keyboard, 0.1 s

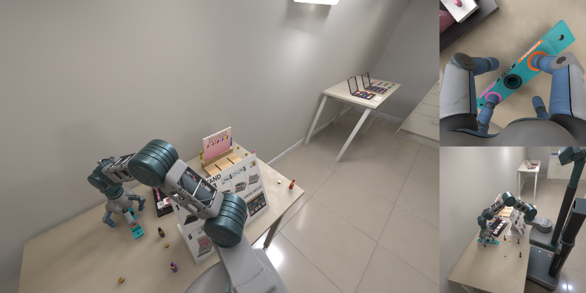R -409 701 375, 0 100 0, -77 0 -64, 96, tips 0 -44 157, 50 0 159, 0 70 158, -50 0 159. Base. Camera 758, 0 63 78, 100 0 0

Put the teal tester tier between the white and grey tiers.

> d7 r17 w6 e6
